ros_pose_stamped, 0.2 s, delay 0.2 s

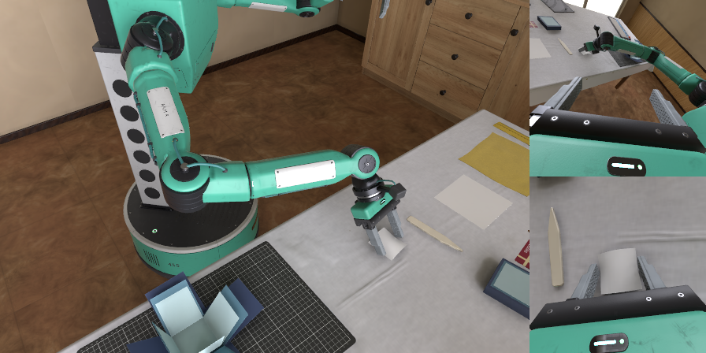R 707 -520 767, 46 -34 -82, -60 -80 0, 63. L 602 10 1108, -12 -93 -35, -93 -2 36, 110. Camera 524 -1132 1514, -13 72 -68, 99 16 -1
right_pose: {position: {x: 0.7074, y: -0.5201, z: 0.7666}, orientation: {x: 0.905, y: -0.301, z: 0.285, w: 0.096}}
right_gripper: {position: 0.0628}
left_pose: {position: {x: 0.6020, y: 0.0102, z: 1.1085}, orientation: {x: 0.652, y: -0.498, z: 0.289, w: 0.494}}
left_gripper: {position: 0.1100}

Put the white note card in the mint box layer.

right_pose: {position: {x: 0.7073, y: -0.5207, z: 0.7705}, orientation: {x: 0.906, y: -0.301, z: 0.283, w: 0.096}}
right_gripper: {position: 0.0622}
left_pose: {position: {x: 0.6019, y: 0.0095, z: 1.1086}, orientation: {x: 0.651, y: -0.498, z: 0.290, w: 0.494}}
